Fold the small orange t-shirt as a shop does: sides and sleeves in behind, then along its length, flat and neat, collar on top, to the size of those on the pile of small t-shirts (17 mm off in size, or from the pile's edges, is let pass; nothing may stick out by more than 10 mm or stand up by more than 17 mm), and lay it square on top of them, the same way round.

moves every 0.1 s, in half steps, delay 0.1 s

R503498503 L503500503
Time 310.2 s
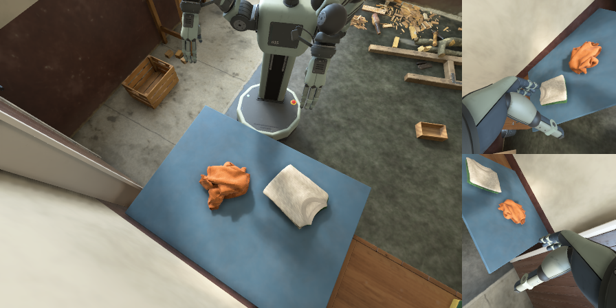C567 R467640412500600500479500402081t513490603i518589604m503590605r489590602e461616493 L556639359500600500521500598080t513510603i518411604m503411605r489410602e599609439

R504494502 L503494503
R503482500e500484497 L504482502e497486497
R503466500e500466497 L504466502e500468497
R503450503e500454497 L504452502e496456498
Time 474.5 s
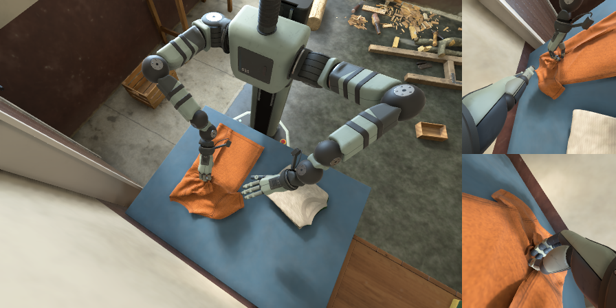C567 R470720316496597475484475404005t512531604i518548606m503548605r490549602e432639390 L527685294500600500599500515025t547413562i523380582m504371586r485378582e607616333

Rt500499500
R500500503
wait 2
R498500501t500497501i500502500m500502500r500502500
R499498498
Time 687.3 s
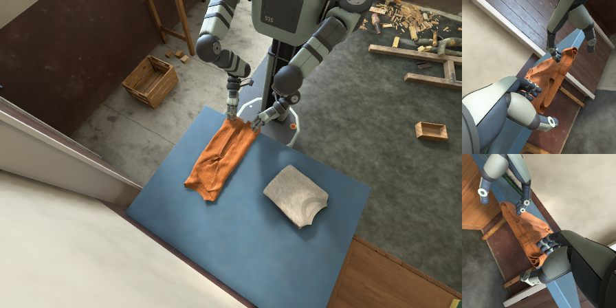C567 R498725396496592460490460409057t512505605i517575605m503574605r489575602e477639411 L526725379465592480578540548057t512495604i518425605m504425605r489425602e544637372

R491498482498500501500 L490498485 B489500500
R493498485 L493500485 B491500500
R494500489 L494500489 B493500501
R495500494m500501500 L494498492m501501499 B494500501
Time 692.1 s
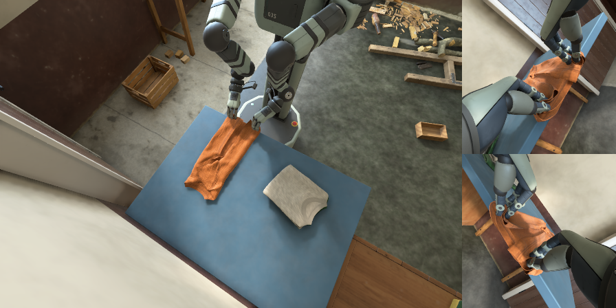C567 R498721390492592463480462410002t513529606i518542605m503544608r489540603e485629412 L522721376470593477574538556000t513467606i518455606m503455606r489461602e537626385

Rt505542475i496476486m502485491 Lt501483494i498511496m501505497
R503502503t506543473i496475485 Lt503468485i497519491m501509494
Lt506456474i497526486m502512492
Lt506456473i497527485m502513492
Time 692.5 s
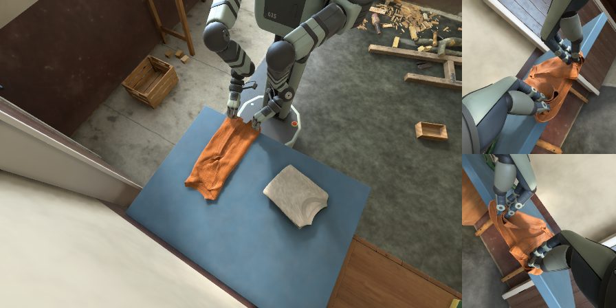C567 R499721390492593463480462410000t513531606i518542605m501543606r489539603e486629412 L522721376470593477574538556000t513466606i518455606m502457606r489462602e537626385

hold
hold
Rt506542474
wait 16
R503500503 Lt506459474m502512493
R502500506t504535482i497480490m503489494r500500499 L501500504t504467482i497523489m502509495r500499500
R503500507t501516494i498494497m502497497r500506500 L502500506t501487494i499510496m501501498r500494500
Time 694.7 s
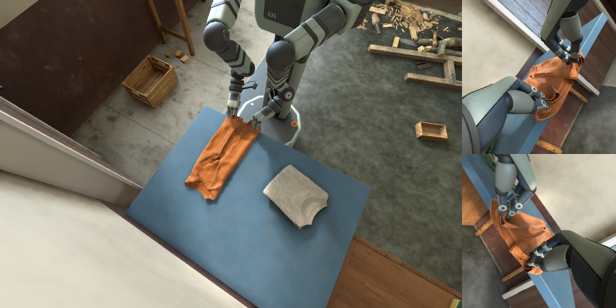C567 R499721390492593463480462410000t513531605i519542606m502543606r489539603e485629412 L522721376470593477574538556000t513464605i518454607m503458606r489462602e537626385

R503502507t500506499i499500500m501499499r500504500 L505500506t499499499i499504499m500500499r500495500
R503502507t499501499i500504500m500503499r500507500 L508502507t499504499i499500498m500496499r500493500
R505502509t500503499i500502499m500501499r500502500 L508502507t499501499i498503498m500499500r500498500
R503502510t500500498i500506498m500504498r500505500 L506502508t500503499i499499498m500497500r500496500
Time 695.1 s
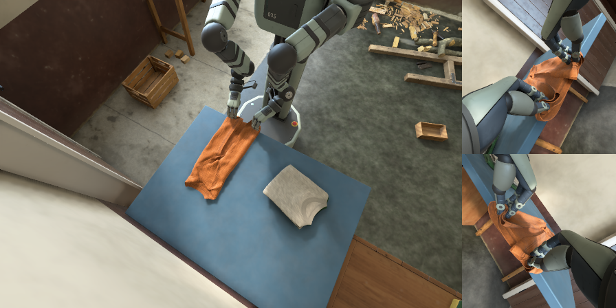C567 R499721391492593463480462410001t513531605i518545606m503546606r489544602e484630413 L522721377470593477574537556000t513467605i518454606m503455605r489457602e539627383

R502502509t500502499i500503498m500500499r501500500 L505500506t500502499
R503502507t500498499i500505498m500503499r500503500 L505500506t500505499i500495499m500494500r500494500
R503502507t500496500i500503500m500504500r500504500 L505502506t500502500i500497500m500496500r500497500
R503502507t500493501i500505501m500507500r500507500 L506502508t500504501i500495501m500493500r500495500
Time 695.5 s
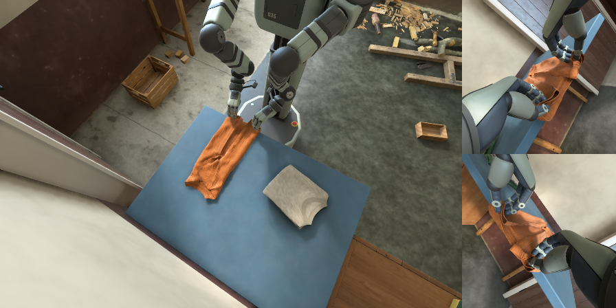C567 R499722393492593463480462410004t513532604i518549604m503549605r490547602e481631414 L523722378470593477574537556005t512470604i517452604m503452605r489452602e540628381

R503500507t500495500i500502501r500504500 L507500505m500494500r500496500
R503500507t500494500i500504501m500508500r500506500 L507500505t500506500i500494500m501491499r500493500
R502502509t500497500i500502500m500505500r500502500 L507502505t500502500i500498500m500499500r500498500
R502502509t500495500i500505500m500504500r500505500 L506502508t500504500i500496500m500499501r500496500
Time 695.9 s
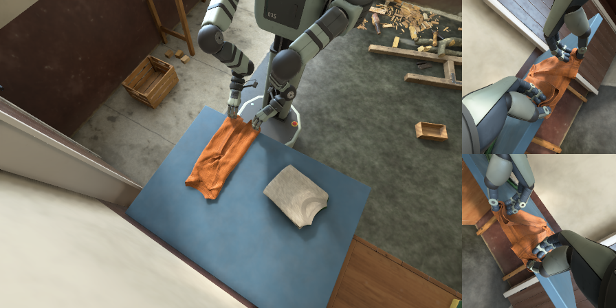C567 R499722394492593463480462410017t513525604i518553605m503556604r489554602e480633415 L524722378470593477574538556016t512474605i517447605m503444605r489446602e542630380

R503502510t500497500i500503500m500500501r500503500 L505500506
Rt500495500i500506500m500503501r500505500 L505500506t501506500i500494500m500496500r500494500
R503500507t500497500i500504500m500500501r500502500 L506502508t501501500i500499500m500499500r500499500
R503502507t500495500i500506500m500504500r500505500 L508502507t500504500i500497500m500496500r500497500
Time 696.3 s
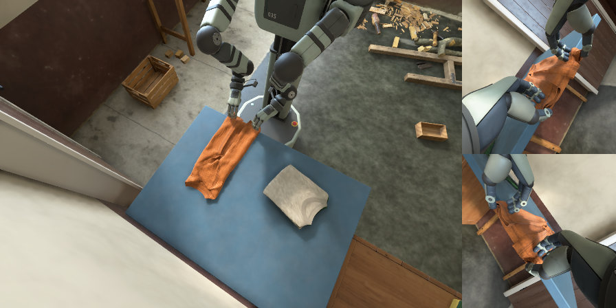C567 R499723395492593463480462410026t513521604i518558605m503560605r489559602e478635416 L525723379470593477574538556023t512478605i517443605m503442605r489442602e544631378

R503502507t500493500i500506500m500507500r500507500 L507502505t500506500i500495500m500493500r500495500
R503502507497500500500t500490500i500508500m500512499r500510500 L505502506498500504500t500509500i500491500m500489499r500491500
R503504507494500502500t500491500i500507500m500512499r500508500e489522509 L504502505495500507500t500510500i500490500m500486499r500490500
Re492520509
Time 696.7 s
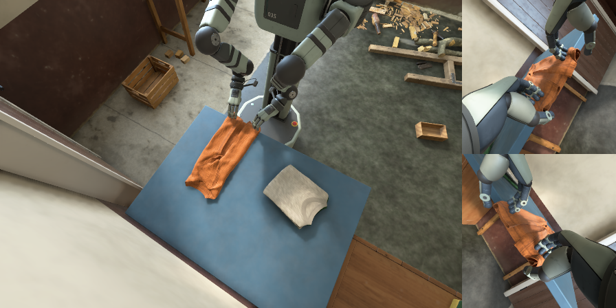C567 R500723396492592462480461410041t512513604i518566605m503567605r489566603e477636417 L526723380469592477574538555036t513485605i517437605m503435605r489436602e546633376

Rm500500501 Lm500498500
Rm500497501 Lm500503501
hold
Rm500498500
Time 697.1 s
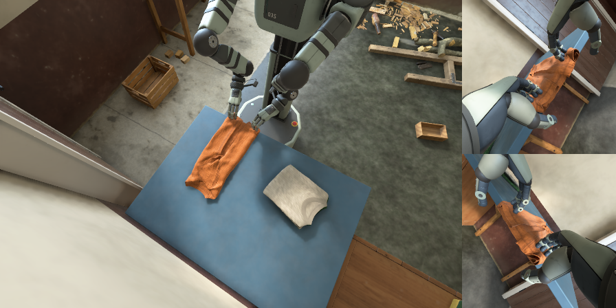C567 R500724396491591461480460411051t512508604i518570605m503573605r489571603e475639419 L526724380468591475573541555050t512491605i517430605m503427605r489429602e548635375

hold
hold
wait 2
R503496503496500501500t500498500i500502500m500501500r500502500 L502496506498500504500t500502500i500498500m500498500r500498500
R504492505491500502500t500499500 L502494506495498507500m500499500
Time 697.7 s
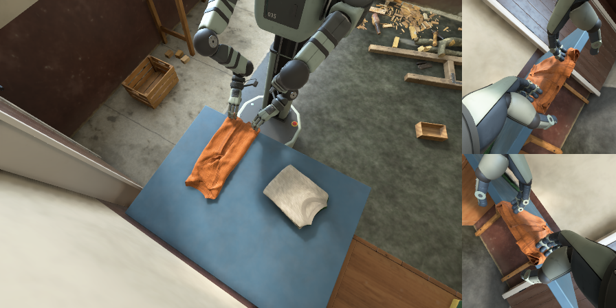C567 R500724396491591460480459411051t512508604i518570605m503572605r489571603e475639419 L526724380467591475573541555049t512492605i517430605m503429605r489429602e548635375

R502492506490500500500t500497500i500504500m500503500r500504500 L504494505493498508500t500504500i500496500m500497500r500496500
R504492505491498502500t500499500i500501500m500501500r500501500 L503494503493498508500t500502500i500498500m500499500r500499500e529522485
R503496503488498504500t500496500i500504500m500504500r500504500 L503496503495498509500t500504500i500496500m500496500r500496500
R504500502485500504500t500499500i500501500m500501500r500501500 L503502503493498511500t500502500i500499500m500498500r500499500
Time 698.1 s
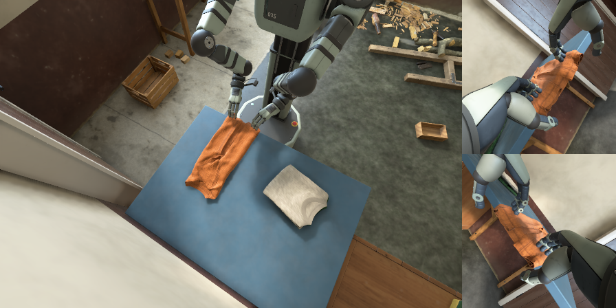C567 R500722396490588454482453414056t512505604i518574605m503574605r489574603e472642422 L526723380463588471570547554055t512495605i517426605m503427605r489426602e555639371

R503506500486500501500t500496500i500504500m500504500r500504500 L498506504492500512500t500505500i500496500m500495500r500496500
R504508499486498501500t500499500i500501500m500501500r500501500 L498508504489500512500t500502500i500498500m500498500r500498500
R506508498485498504500t500496500i500504500m500504500r500504500 L497508503489500512500t500505500i500495500m500496500r500495500
R507510497485500504500t500499500i500501500m500501500r500501500 L497510503492498512500t500502500i500498500m500498500r500498500
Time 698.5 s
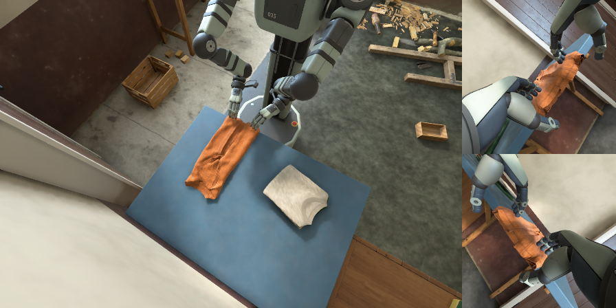C567 R501723396489583445483444419062t512503604i518577605m503577605r489577603e472647423 L525724380456583465565556551063t512499605i518423605m503423605r489422602e558644371

R506510495485500504500t500495500i500504500m500504500r500504500 L494510502492498512500t500504500i500496500m500496500r500496500
R503508495486498501500t500498500i500501500m500501500r500501499 L494508502492500512500t500502500i500498500
R503506495486498501500t500496500i500504500m500504500r500504499 L496506501492500512500t500504500i500496500m500496500r500496500
R503504495487498503500t500496500i500504500m500505500r500505500 L494504499492500512500
